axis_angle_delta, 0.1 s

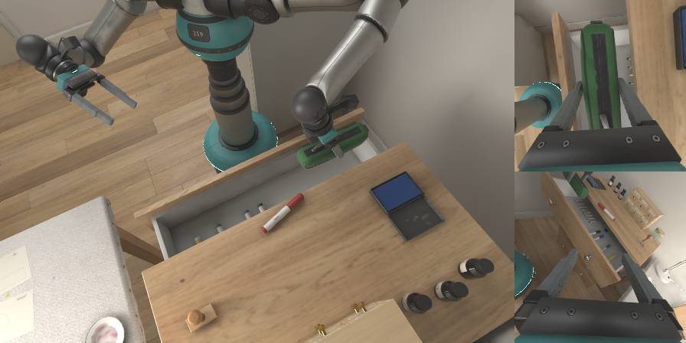R 379 -82 315, 18 86 -47, 91 4 42, 80. L 245 431 183, -27 29 -92, 73 69 0, 61. Camera 688 426 858, -41 -21 -89, -32 94 -8

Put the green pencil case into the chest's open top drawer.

right position: 0.0 0.0 0.0
left position: -0.2 0.1 -1.0; rotation: -0.09 0.02 1.00 1.6; gripper: 5.6
